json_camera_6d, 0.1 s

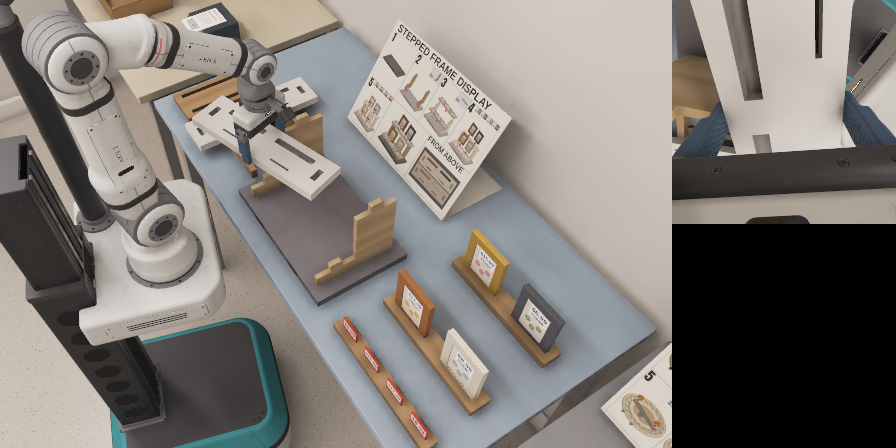R -156 -173 1415, 0 60 80, -63 62 -46, 96. Base. Camera 1252, 0 -60 -80
{"arm": {"position": [-0.156, -0.173, 1.415], "rotation": [0.773, 0.509, -0.378, -0.634, 0.620, -0.462], "gripper": 0.096}, "base": [0.000, 0.000, 0.000]}

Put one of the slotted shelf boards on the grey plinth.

{"arm": {"position": [-0.147, -0.129, 1.417], "rotation": [0.670, 0.591, -0.449, -0.742, 0.537, -0.401], "gripper": 0.080}, "base": [0.000, 0.000, 0.000]}
